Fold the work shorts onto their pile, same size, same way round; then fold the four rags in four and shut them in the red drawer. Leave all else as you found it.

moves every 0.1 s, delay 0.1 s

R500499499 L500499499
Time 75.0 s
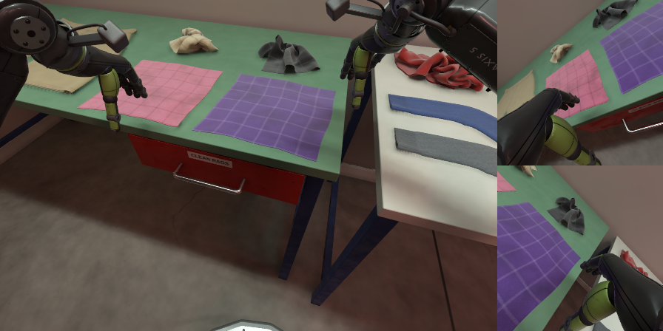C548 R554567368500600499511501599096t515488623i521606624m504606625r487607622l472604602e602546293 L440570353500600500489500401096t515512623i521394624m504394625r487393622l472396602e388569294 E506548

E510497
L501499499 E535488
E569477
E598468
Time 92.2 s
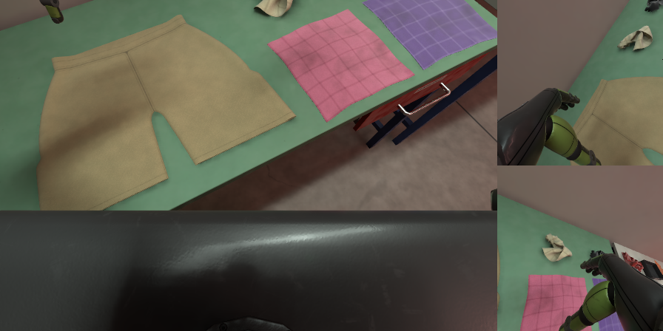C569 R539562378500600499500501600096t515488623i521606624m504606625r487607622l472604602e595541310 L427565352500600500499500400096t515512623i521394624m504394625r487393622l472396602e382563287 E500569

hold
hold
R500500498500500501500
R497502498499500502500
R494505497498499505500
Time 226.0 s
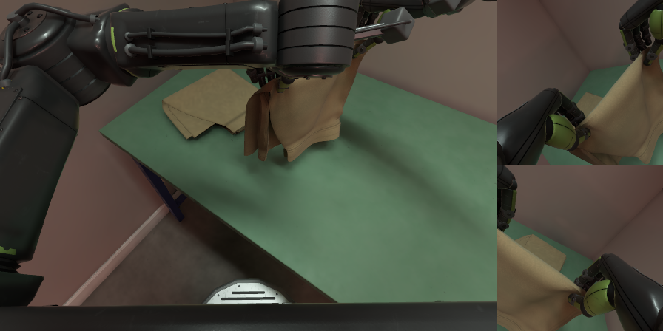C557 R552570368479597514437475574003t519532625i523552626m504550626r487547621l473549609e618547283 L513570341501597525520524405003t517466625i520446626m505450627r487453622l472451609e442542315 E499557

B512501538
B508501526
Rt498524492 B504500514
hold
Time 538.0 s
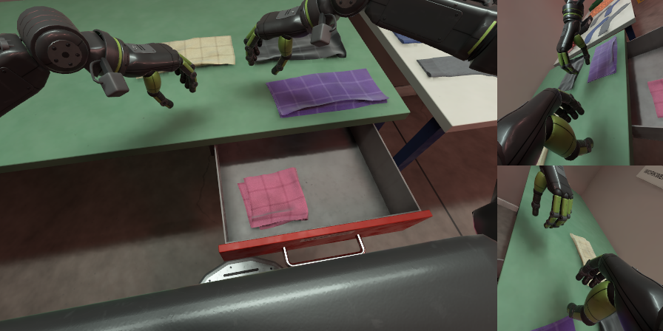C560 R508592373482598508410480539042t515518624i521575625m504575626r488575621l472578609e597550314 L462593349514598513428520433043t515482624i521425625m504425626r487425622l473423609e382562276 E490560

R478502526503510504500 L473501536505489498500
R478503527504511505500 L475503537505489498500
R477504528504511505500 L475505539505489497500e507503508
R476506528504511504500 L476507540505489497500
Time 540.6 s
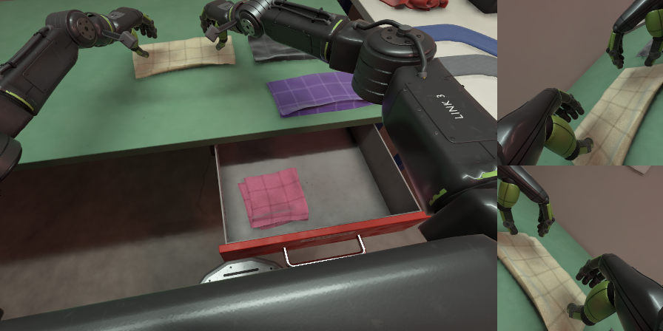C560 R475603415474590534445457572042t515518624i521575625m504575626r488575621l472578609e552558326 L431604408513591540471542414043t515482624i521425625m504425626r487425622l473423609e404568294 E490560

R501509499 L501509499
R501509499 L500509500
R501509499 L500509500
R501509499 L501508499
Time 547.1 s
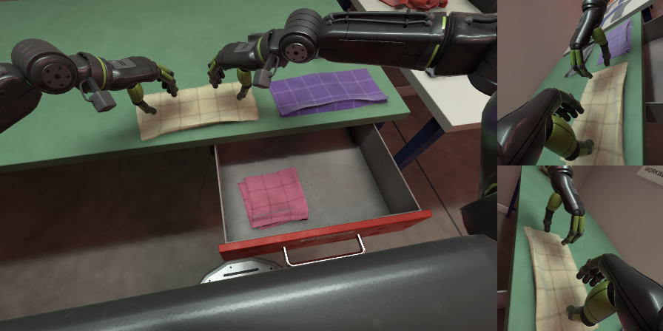C560 R488603364482598509411479541048t515515625i521578625m504578626r488579621l472581610e586548320 L450602352514598516430521432048t515485625i521422625m504422626r487422622l473419609e379566270 E490560

R487494514499484495500 L510495491497514505500
R485496512499483495500 L511496492497514505500
R484497510499483495500 L513497493498515505500
R483498507499484495500 L514498494498515505500
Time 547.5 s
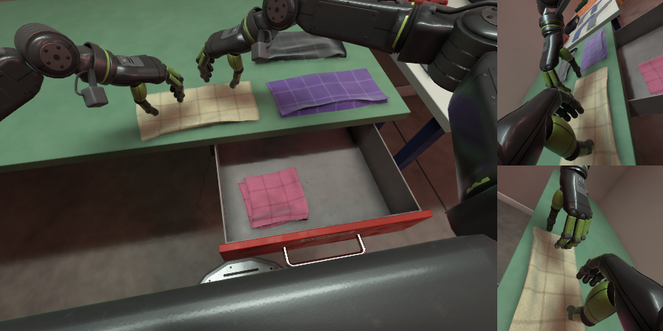C560 R481601370487599503402487517048t515515625i521578625m504578626r488579621l472581610e573551325 L455601349509599510416513448048t515485625i521422625m504422626r487422622l473419609e382565275 E490560

R477500504500484495500 L519499496498514505500
R470502503500483494500 L524500497498513505500e518496522
R467504501500483494500 L527502499499513505500e520495523
R468506499501485495500 L526504500499513505500
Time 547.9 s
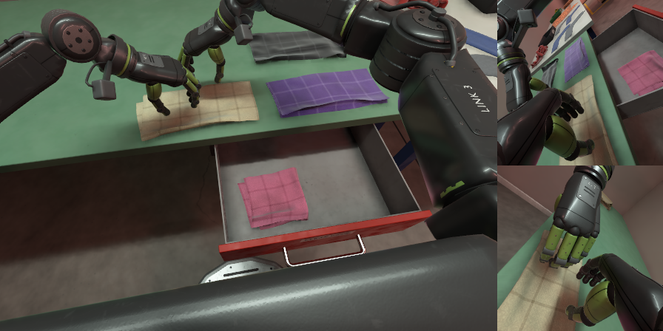C560 R471602372494600500400494495048t515515625i521578625m504578626r488579621l472581610e557553327 L462602348504600506407506464048t515485625i521422625m504422626r487422622l473419609e387564281 E490560

R479511498501488496500 L519510499499511504500
R491514498501492497500 L510514499500507503500
R499517499501496498500 L504518499500503502500
R501517499 L502517499
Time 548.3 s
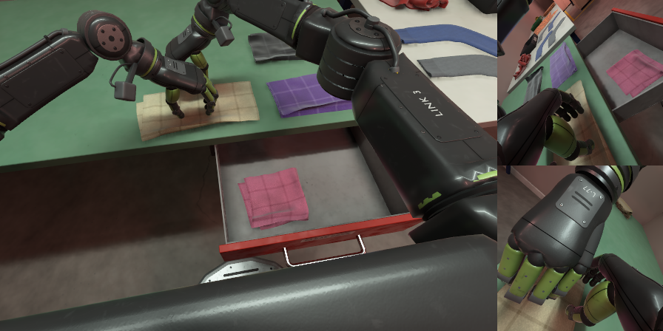C560 R463607372500600500402500478048t515515625i521578625m504578626r488579621l472581610e538555325 L469607348499600505403500478048t515485625i521422625m504422626r487422622l473419609e394564288 E490560

R501511499 L500511499500500500500
hold
hold
hold
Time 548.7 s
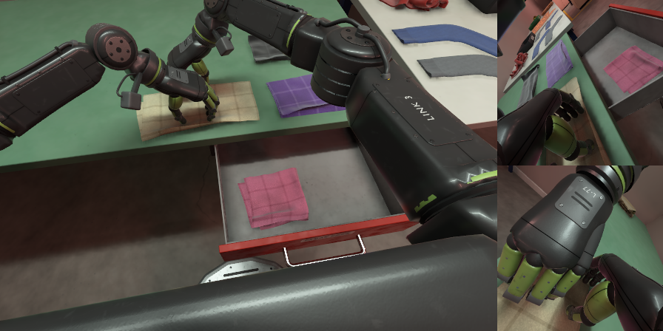C560 R463611372500600500402500478048t515515625i521578625m504578626r488579621l472581610e536557325 L469611348499600505403500478048t515485625i521422625m504422626r487422622l473419609e395567288 E490560

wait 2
R502499499
hold
R502498498
hold
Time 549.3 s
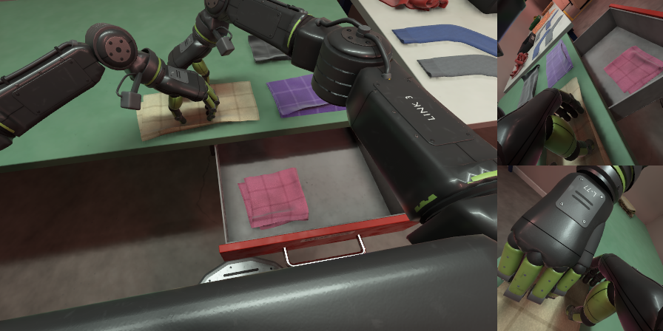C560 R463611372500600500402500478048t515515625i521578625m504578626r488579621l472581610e536557325 L469611348499600505403500478048t515485625i521422625m504422626r487422622l473419609e395567288 E490560

hold
hold
R501501499 L501501499
R501503499 L501503499
R501505498 L501505500
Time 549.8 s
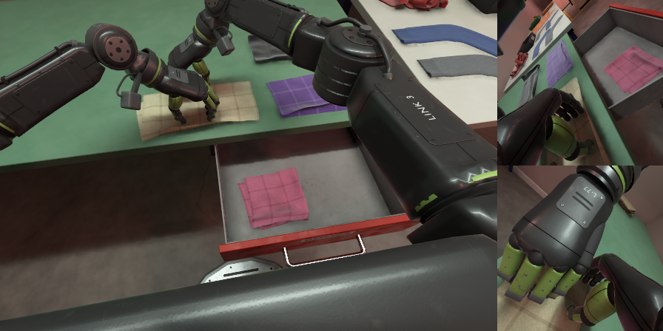C560 R464612372500600500402500478048t515515625i521578625m504578626r488579621l472581610e536558325 L469612348499600505403500478048t515485625i521422625m504422626r487422622l473419609e395567288 E490560

R501506498 L501507500
R501505499 L501506499
R501503499 L501504499
L501502499
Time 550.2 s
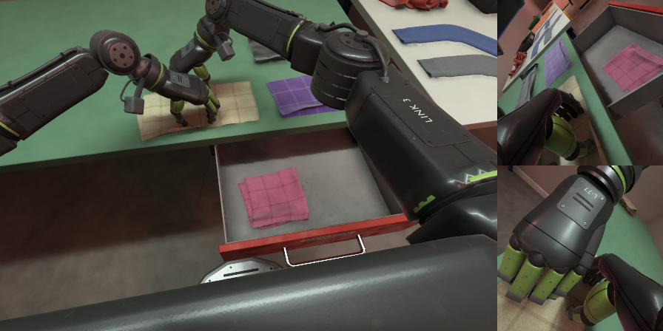C560 R463614372500600500402500478048t515515625i521578625m504578626r488579621l472581610e536559325 L469614348499600505403500478048t515485625i521422625m504422626r487422622l473419609e395569287 E490560

L500502499
Li500499501
hold
Rt500501499
Rt500506499i500495500m500495499r500495500l500496500 Lt500495500i500505500m500505500r500505500l500505500
Rt500505500m500495500
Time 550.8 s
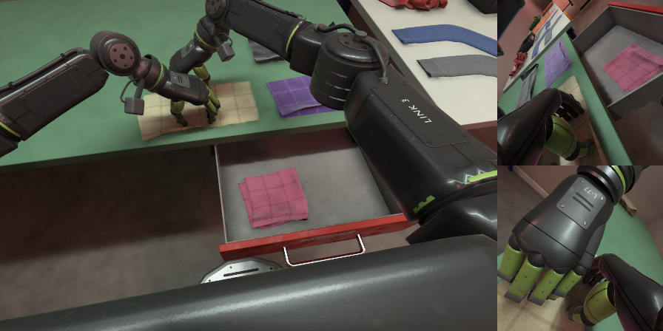C560 R464614372500600501402500478048t515515624i521578625m504578625r488579621l472581610e535559325 L469614348499600505403501478047t515484625i521423626m504422625r487422622l473419609e395569288 E490560

Rm500495500 Lt500495500i500506500m500505500r500505500l500505500
Rt500504500i500496500m500496500r500495500l500496500 L500502499t500495500i500506500m500505500r500505500l500505500
Rt500504500i500496500m500495500l500496500 Li500506500m500505500r500505500l500505500
Rt500504500i500496500m500495500r500496500l500496500 Lt500495500i500506500m500505500r500505500l500505500
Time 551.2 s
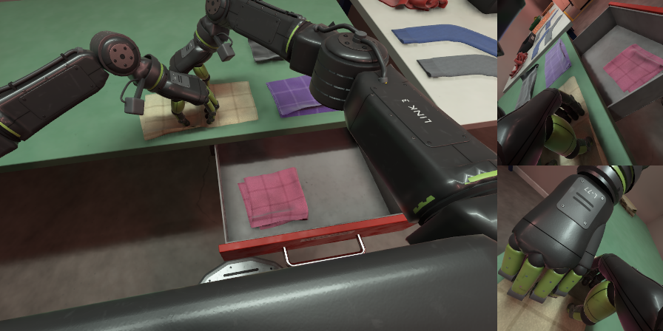C560 R463614372500600501402500478038t515519624i521572625m504572625r488572621l472575609e535559325 L469614348499600505403501478036t515479625i521428626m504429625r487429622l473426609e395569288 E490560

Rt500504500i500496500m500495500r500496500l500496500 Lt500495500i500506500m500505500r500505500l500505500
Rt500505500i500496500m500495500r500496500l500495500 Lt500495500i500506500m500505500r500505500l500505500
Rt500505500i500496500m500495500r500496500l500495500 Lt500494500i500507500m500505500r500505500l500505500
Rt500505500i500496500m500495500r500496500l500495500 Lt500494500i500507500m500506500r500506500l500505500
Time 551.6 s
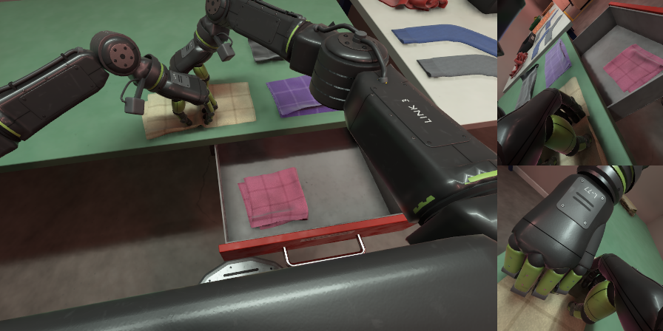C560 R464614372500600501402500478030t515522624i521568625m504567625r488568621l472571610e535559325 L469614348499600505403501478026t515474625i521433626m504434626r487434622l472432609e395569288 E490560

Rt500505500i500496500m500495500r500496500l500494500 Lt500494500i500507500m500506500r500506500l500505500
Rt500505500i500495500m500495500r500496500l500494500 Lt500494500i500507500m500506500r500506500l500505500
Rt500505500i500495500m500495500r500496500l500494500 Lt500494499i500507499m500506499r500506500l500505500
Rt500506500i500495500m500495500r500496500l500494500 Lt500493499i500507499m500506499r500506500l500505500
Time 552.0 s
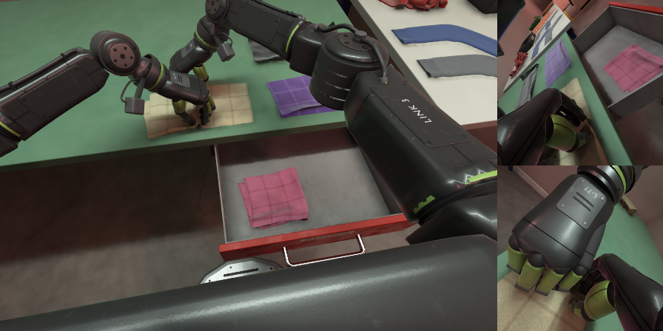C560 R464614372500600501402500478021t515526625i521563625m504561625r488563621l472564610e535559325 L469614348499600505403501478012t515468625i521441626m504441626r487441622l472438609e395569288 E490560

Rt500506500i500495500m500495500r500496500l500494500 Lt500494500i500507500m500506500r501506500l500505500
Rt500506500i500495500m500495500r500496500l500494500 Lt501494500r501506500l500505500
Rt500506500i500495500m500495500r500496500l500494500 Lt501493500i500501500m500505500r500506499l500505500
Rt500506500i500494500m500494500r500495500l500494500 Lt501492499i500500499m500507499r500506499l500505500
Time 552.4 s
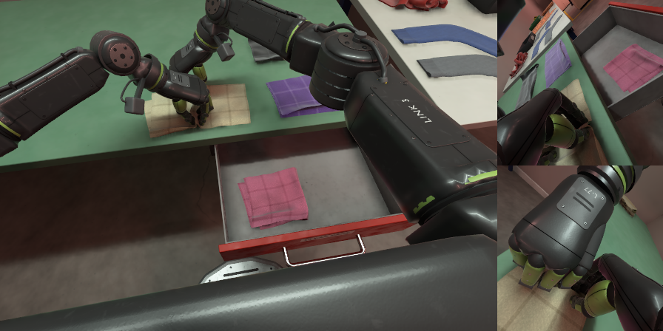C560 R463614372500600501402500478010t515532625i521557626m504556626r488558621l472557610e535559325 L469614348499600505403500478003t514465625i521447626m504447626r488447622l472444609e395569288 E490560

Rt500507499i500494499m500494499r500495500l500494500 Lt502491497i500506498m500503498l500506500
Rt500508499i500493499m500494499r500495500 Lt502487496i500509498m501504498
Rt500504499i500493498m500495499r500495500 Lt503486495i500510497
Rt500505499i500495499m500497499r500494500 Lm501504498
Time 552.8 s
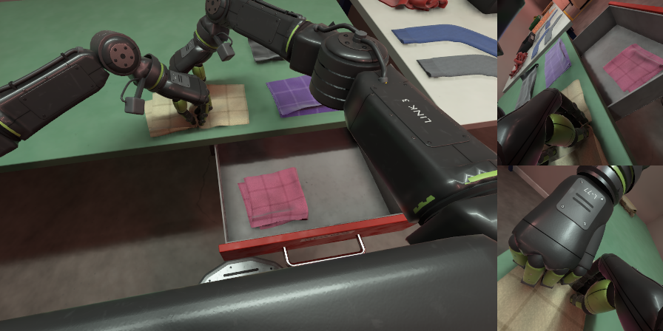C560 R463614372500600501402500478003t515534626i521553626m503551626r488553622l472550610e535559325 L469614348499600505403500478001t513464625i521448626m503448626r487452622l472451609e395569288 E490560

Rt500511497i499496498m501496498
Rt501516496i499494498m501496498
hold
hold
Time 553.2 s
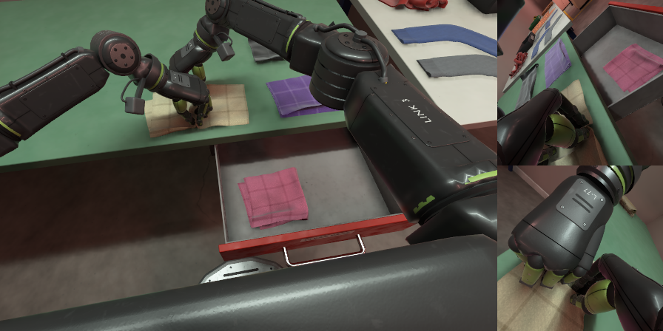C560 R463614372500600501402500478002t515534626i521552626m504550626r488547622l472549610e535559325 L469614348499600505403500478001t514465626i521451625m504449626r487452622l472452609e395569288 E490560

hold
Rm500495498
hold
hold
Ri499493497
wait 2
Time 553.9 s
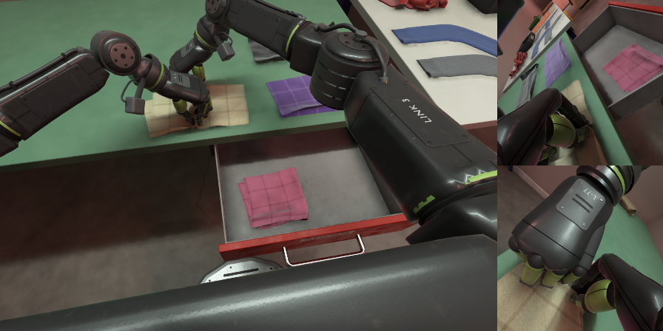C560 R463614372500600500402500478001t515535626i522552626m503550626r488547622l472549610e535559325 L469614348499600505403500478001t514465626i521451625m504449626r487452622l472452609e395569288 E490560

hold
Rt501515496
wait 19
Rt501519494i499490497m501493497 Lt503479494i499508497m500505498
Rt502523491i498488495m501492496 Lt503476492i498510496m500506497
Ri498487495
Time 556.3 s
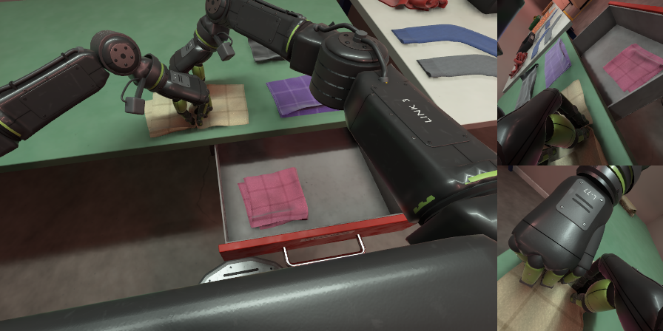C560 R463614372500600501402500478001t515535626i522553626m503550627r488547622l472549610e535559325 L469614348499600505403500478000t514465626i522451625m504449626r487452622l472452609e395569288 E490560

Rt502524491 Lt503475492m501507497
Li500511496
hold
Lt504476491
Lt504475491i498512495m500508496
R501501499 L500501498
R501496499 L500496498
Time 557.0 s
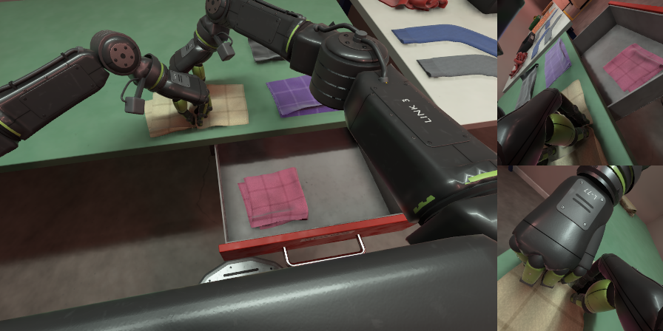C560 R463614372500600500402500478000t515535626i521552626m503550626r488547622l472549610e535559325 L469614348499600505403500478000t513464626i523450626m504448627r487452622l472452609e395569288 E490560

R501488500 L500488499
R502478499e502487503 L501477499
R503471498e504482503 L503470498
R503468498 L504468498
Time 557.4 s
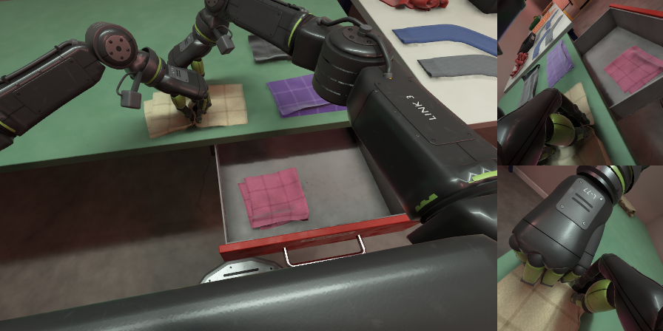C560 R464608372500600500402500478000t515536626i521551626m503550626r488547622l472549610e538554325 L469608348499600505403500478000t513463626i523450626m504448627r488453622l472452609e395565288 E490560

R503468498500501500500 L504468498500501500500
R505468498 L504468498
R506469497500501500500 L504468497500501500500e503482506
R506469496 L506469496500501500500
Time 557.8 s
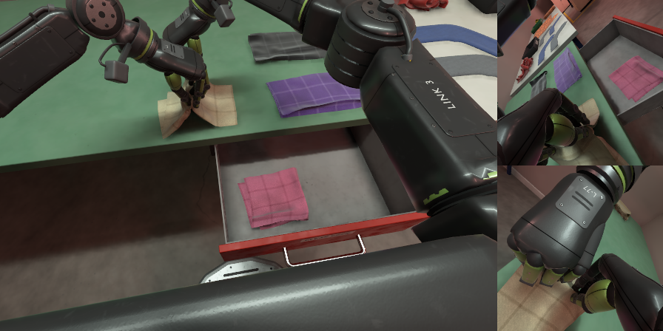C560 R465594371500600500402500479000t515536626i521551626m503550626r488547622l472549610e541547326 L470594347499600505402500479000t513463626i523450626m503448627r488453621l472452609e395558290 E490560

R507469495500501501500 L506469495500501500500
R507468495 L507469494500502500500
R508470495500501500500e506483500 L507469495
R507475495e505483499 L505476495
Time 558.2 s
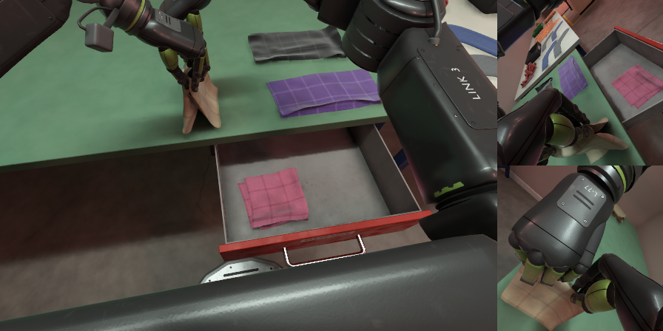C560 R467583370500600501402500480000t515536626i521551626m503550626r488547622l472549610e544542327 L472583346499600505402500481000t513463626i523450626m503448627r488453621l472452609e396553292 E490560

R505482496e501490500 L504483496
R503490498 L503490497
hold
hold
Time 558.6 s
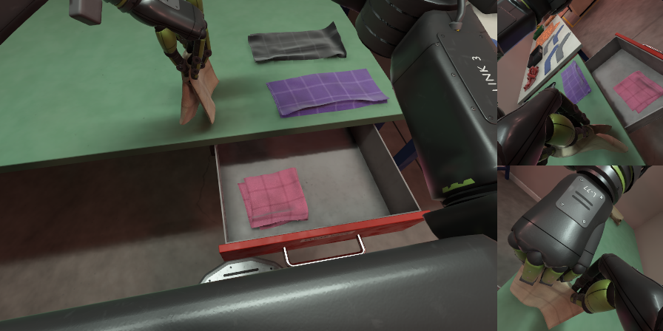C560 R469575369500600500402500481000t515536626i521552626m503550626r488547622l472549610e546537326 L474575345499600505402500481000t513463626i523450626m503448627r488453621l472452609e397550293 E490560

hold
hold
hold
hold
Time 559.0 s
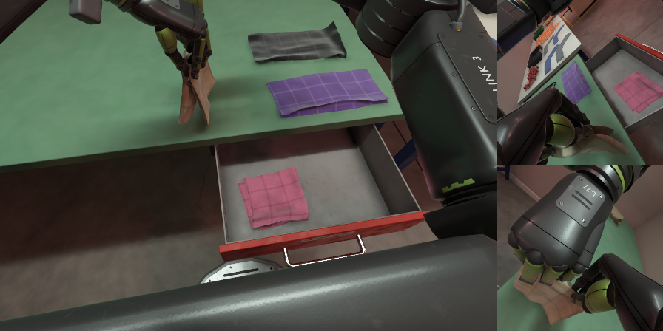C560 R469575369500600500402500481000t515536626i521552626m503550626r488547622l472549610e546537326 L474575345499600505402500481000t513463626i523450626m503448627r488453622l472452609e397550293 E490560

hold
hold
hold
hold
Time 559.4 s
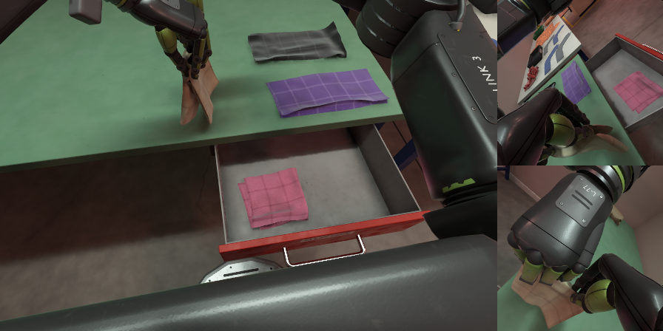C560 R469575369500600500402500481000t515536626i521552626m503550626r488547622l472549610e546537326 L474575345499600505402500481000t513463626i523450626m503448627r488453622l472452609e397550293 E490560

hold
hold
hold
hold
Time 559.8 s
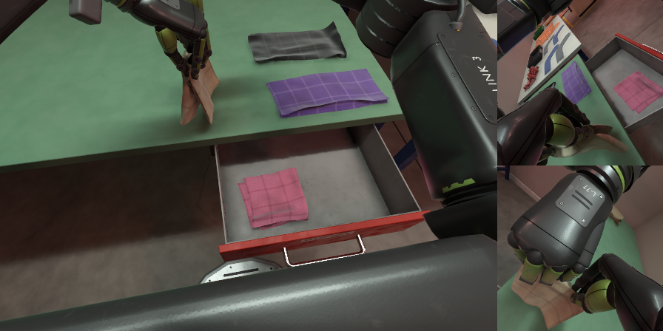C560 R469575369500600500402500481000t515536626i521552626m503550626r488547622l472549610e546537326 L474575345499600505402500481000t513463626i523450626m503448627r488453622l472452609e397550293 E490560

hold
hold
hold
hold
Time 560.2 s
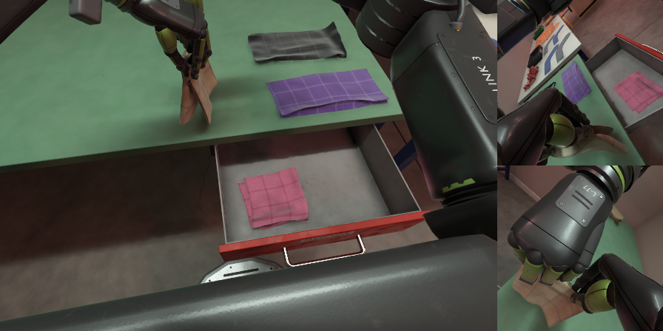C560 R469575369500600500402500481000t515536626i521552626m503550626r488547622l472549610e546537326 L474575345499600505402500481000t513463626i523450626m503448627r488453622l472452609e397550293 E490560

hold
R501499498
R504498495500501500500 L504499495
R508498490 L507499490
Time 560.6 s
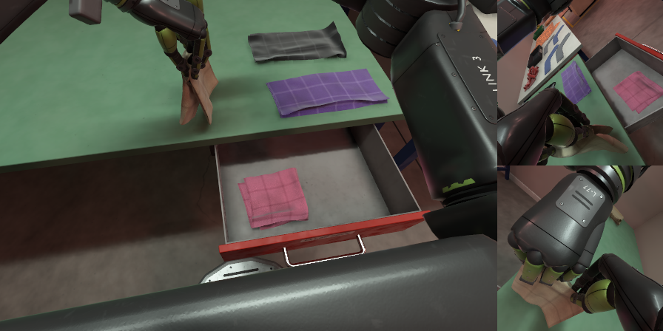C560 R469575369500600500402500481000t515536626i521552626m503550626r488547622l472549610e546537326 L474575345499600505402500481000t513463626i523450626m503448627r488453621l472452609e397550293 E490560

R512498485 L511499484500501500500
R514498481 L514499481
R515498479 L516499479
R515499479 L515499479
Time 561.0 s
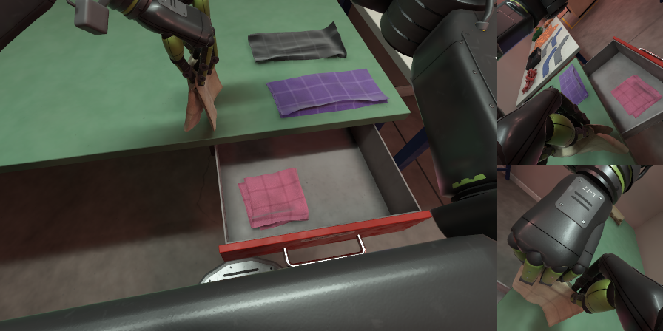C560 R474575363500600500402500482000t515536626i521552626m503550626r488547622l472549610e556537326 L478575339499600505402500482000t513463626i523450626m503448627r488453621l472452609e397550292 E490560

R515499479e525496496 L515499479
R515499479500501500500e524497496 L514499479e501496502
R514498479e523498495 L514499479500501500500e501495501
R513499479 L513499479
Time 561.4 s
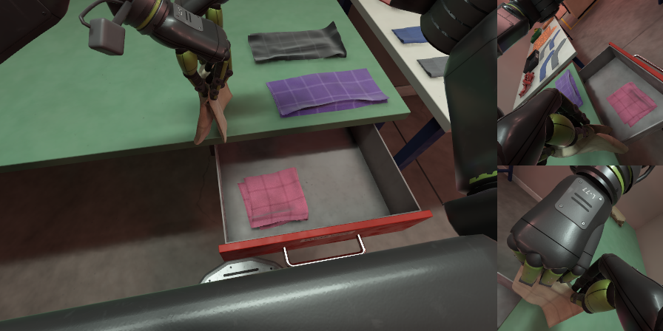C560 R480575354500600500402500483000t515536626i521552626m503550626r488547622l472549610e568536325 L484575330499600505402500482000t513463626i523450626m503448627r488453621l472452609e397549293 E490560

R513499479 L513500479
R513498479500500500500 L513499479
R513499479 L513500478
R513500477500500501500 L513500476500500501500
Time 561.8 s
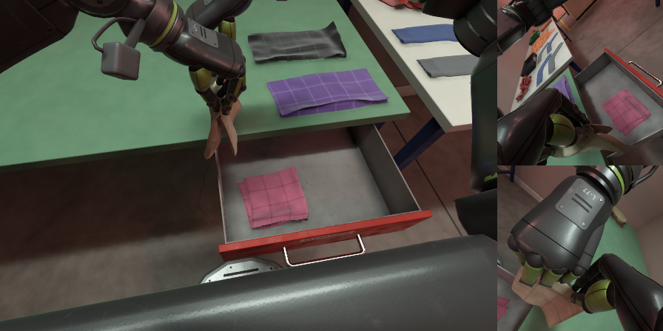C560 R486575345500600500401500483000t515536626i521552626m503550626r488547622l472549610e577536323 L490575321499600505402500483000t513463626i523450626m503448627r488453621l472452609e398548293 E490560

R514502475e522498491 L514502474
R515503474e523499490 L515503473
R515504473500500501500e521501490 L515505473499500501500
R514506473 L514507473
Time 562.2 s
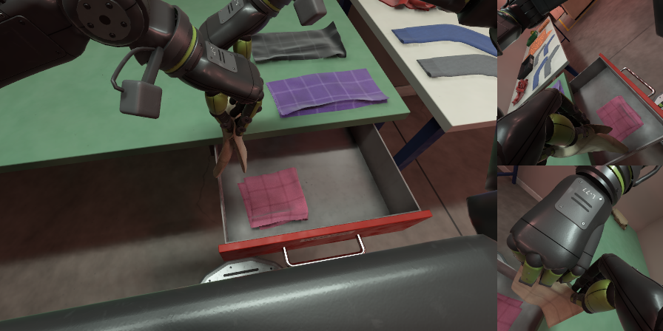C560 R492576333499600500401499483000t515536626i521552626m503550626r488547622l472549610e588536318 L496576309498600505402499483000t513463626i523450626m503448627r488453621l472452609e401546296 E490560

R513508475 L513508475500500501500
R511509478499500501500 L512508477
R508510482 L510509481
R506510486 L507510485500500501500
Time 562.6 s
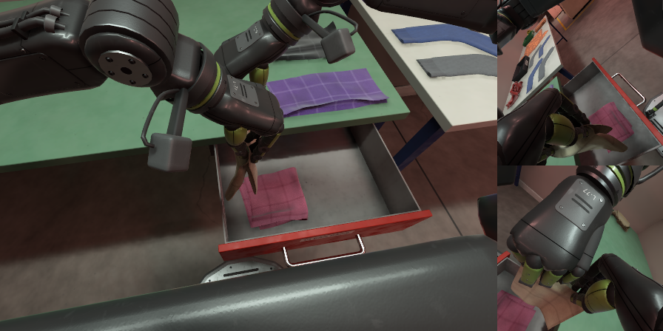C560 R497580324497600500401497483000t515536626i521552626m503550626r488547622l472549610e594537315 L501580300496600505402497483000t513463626i523450626m503448627r488453621l472452609e405546298 E490560

R504511491500500502500 L504512491499500502500
R502513496500500503500 L501514496499500503500
R500518499499500504500 L500518498499500505500
R499522500499500505500 L499522499499500506500
